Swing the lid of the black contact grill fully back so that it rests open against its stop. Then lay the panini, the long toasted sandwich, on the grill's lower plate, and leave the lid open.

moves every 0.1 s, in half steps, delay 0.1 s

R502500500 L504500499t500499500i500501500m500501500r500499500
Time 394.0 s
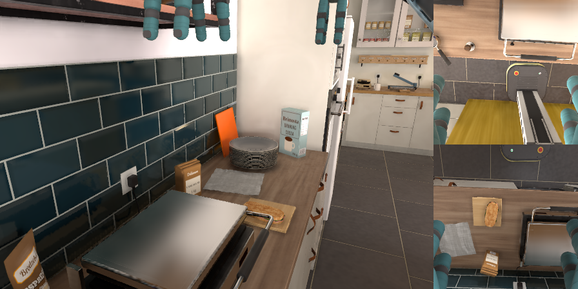C519 R565496433500600500463500407112t519434631i519566631m481566631r481434631e630458471 L493495351500600500537500593112t519566631i519434631m481434631r481566631e546458298

L506508501500496500500t500488500i500512500m500512500r500488500
L511522506500488502500
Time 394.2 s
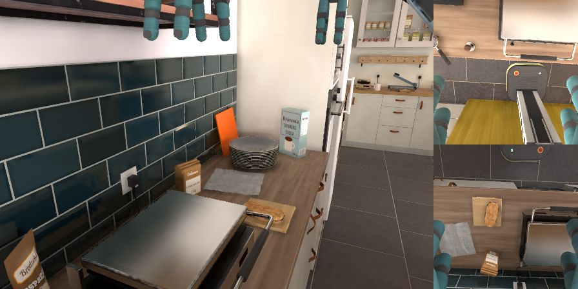C519 R565496433500600500463500407112t519434631i519566631m481566631r481434631e630458471 L493495351500600500537500593112t519565631i519435631m481435631r481565631e546458298

L519540510503478503500t500489500i500511500m500511500r500489500
R503498497 L526560517503468505500t500489500i500511500m500511500r500489500
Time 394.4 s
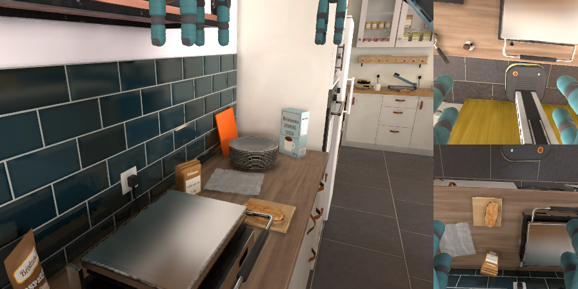C519 R565496433500600500463500407112t519434631i519566631m481566631r481434631e630458471 L494497352500600500533500594095t519555631i519444631m481444631r481556631e546458298

L533574522505462505500t500489500i500511500m500511500r500489500e494516471
L536582523505458505500t500489500i500511500m500511500r500489500e490524471
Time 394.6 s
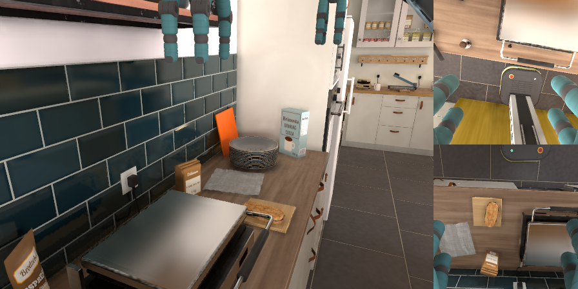C519 R565496433500600500463500407112t519434631i519566631m481566631r481434631e630458471 L496502353498600501524500597083t519549631i519450632m481450632r481550631e546458296

L536584525506456507500t500489500i500511500m500511500r500489500e484530473
R502500500 L534584525506456507500t500489500i500511500m500511500r500489500e486526481
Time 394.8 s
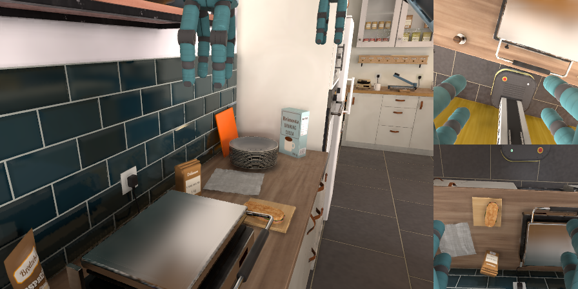C519 R565495433500600500463500407112t519434631i519566631m481566631r481434631e630458470 L499510356496600502511499599070t519542631i519456631m481456631r481544631e546460293

L536584525507456505500t500494500i500511500m500511500r500489500
L536584525507456505500t500495500i500505500m500505500r500495500
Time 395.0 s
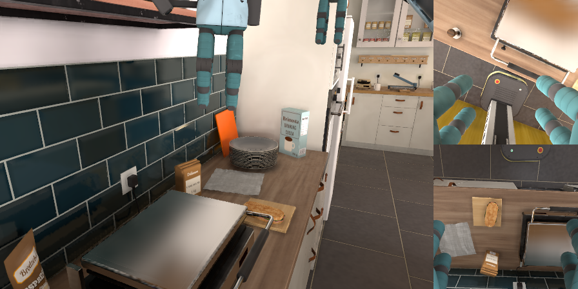C519 R565495433500600500463500407112t519434631i519566631m481566631r481434631e630458470 L501517358493600502498498600057t519535631i519462632m481462632r481538632e545462291

L536584525507456505500t500497500i500505500m500505500r500495500e485524497
L536584525509456504500t500495499i500506499m500506499r500494499
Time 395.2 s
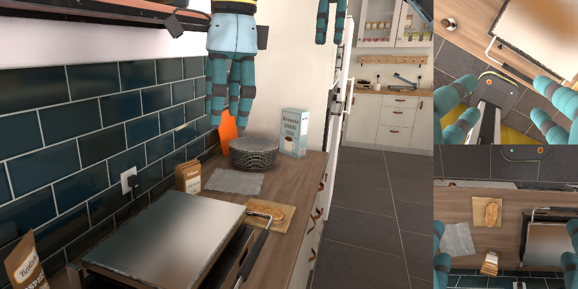C519 R565496433500600500463500407112t519434631i519566631m481566631r481434631e630458471 L504525360492600503485495599051t519533631i519466632m481466632r481534632e544464290

L536584525509456504500t500489498i500516497m500516497r500484497
L536584525509456504500t500500499i500501500m500501500r500499500e481526508
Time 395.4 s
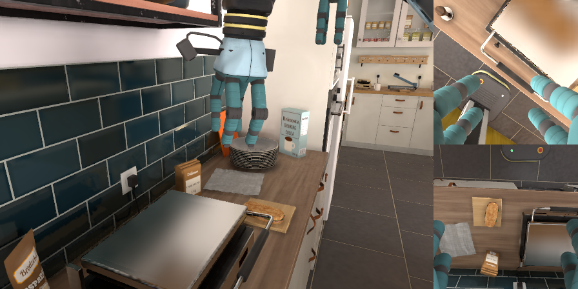C519 R565496433500600500463500407112t519434631i519566631m481566631r481434631e630458471 L507532363490599504472493596044t519530631i519470631m481470631r481530631e543466290

L536584525509456504500t500503500e480526512
L536584525511456504500t500505501e479524519
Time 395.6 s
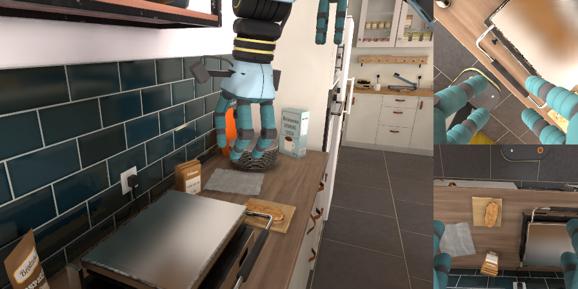C519 R565496433500600500463500407112t519434631i519566631m481566631r481434631e630458470 L510539365488599505460490591037t519528630i519474631m481474631r481526631e541467291

L536584525511456504500e479526519
L536584525511456504500e476534523
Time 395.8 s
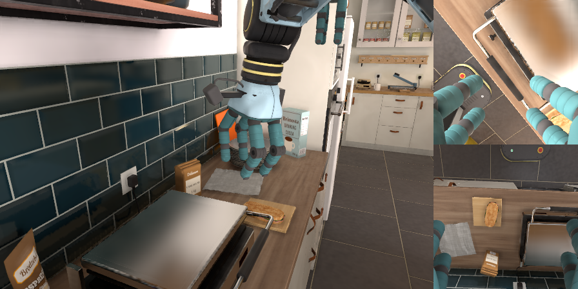C519 R565496433500600500463500407112t519434631i519566631m481566631r481434631e630458470 L513547367486599506448487585044t519531631i519470631m481470631r481530631e540470292

L536586525511456504500
L536586525513456503500
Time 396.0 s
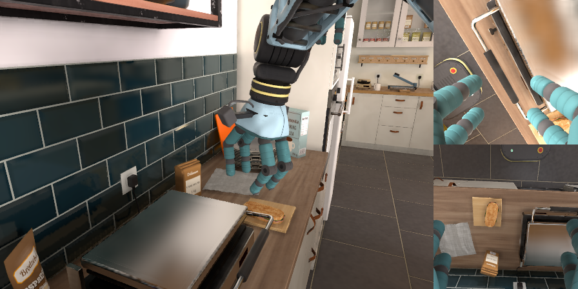C519 R565496433500600500463500407112t519434631i519566631m481566631r481434631e630458470 L516554370484598507438484577045t519531631i519470631m481470631r481530631e538472294

L536590525513456503500e475542534
L534592525513456503500e473552536
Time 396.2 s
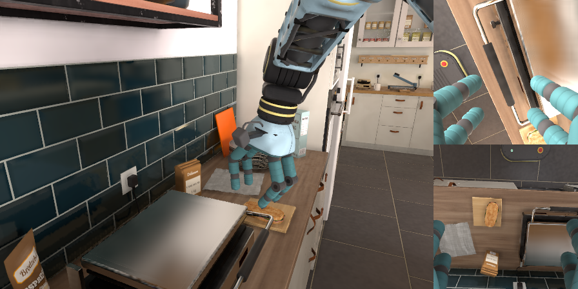C519 R565496433500600500463500407112t519434631i519566631m481566631r481434631e630458470 L518562372481598508429481567045t519531631i519470631m481470631r481531631e536475297

L530598524513458503500
L524604526513462503500
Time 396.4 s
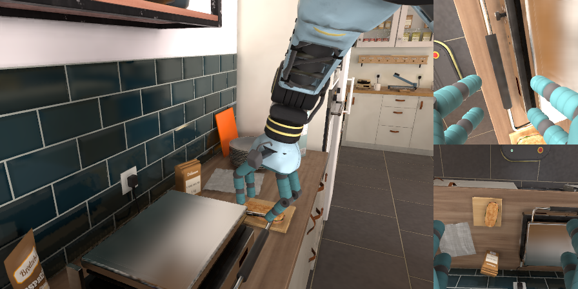C519 R565496433500600500463500407112t519434631i519566631m481566631r481434631e630458470 L521570374479597509421478557045t519531631i519470631m481470631r481531631e533479301

L517596521511470502500e480570539
L509578514506480501500e484566522
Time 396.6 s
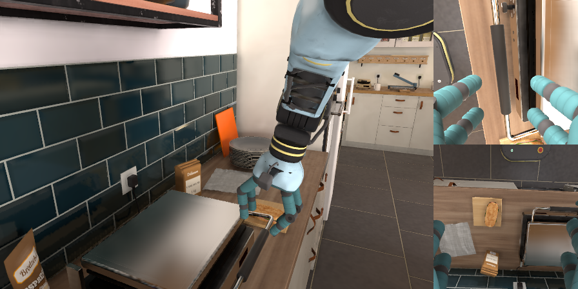C519 R565496433500600500463500407112t519434631i519566631m481566631r481434631e630458470 L523579376477597510415475547045t519531631i519470631m481470631r481531631e531484305

L502550508504488501500
L500526502
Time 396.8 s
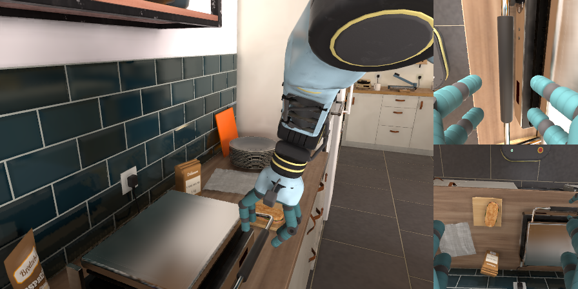C519 R565496433500600500463500407112t519434631i519566631m481566631r481434631e630458470 L524586378477597510413475542045t519531631i519470631m481470631r481531631e530490308

hold
hold
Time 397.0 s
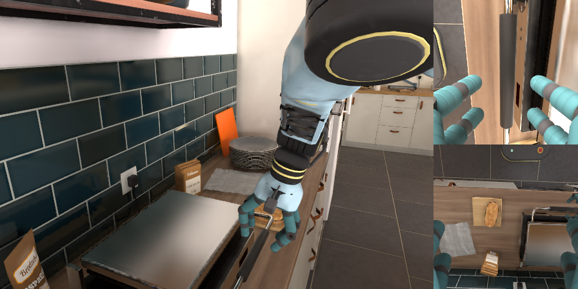C519 R565496433500600500463500407112t519434631i519566631m481566631r481434631e630459470 L523588378476597511412474540045t519531631i519470631m481470631r481531631e529493308

hold
hold
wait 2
